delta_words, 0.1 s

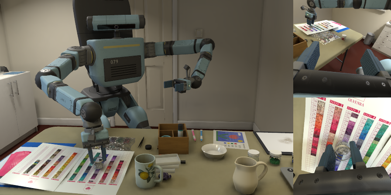R -196 453 860, 9 98 -19, -95 3 -31, 34. L 127 304 1391, -86 0 -51, -51 0 86, 94. Camera 505, -1 25 97, 100 3 0

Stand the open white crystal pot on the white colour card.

R down 1 tipaway 0 close 5 L right 0
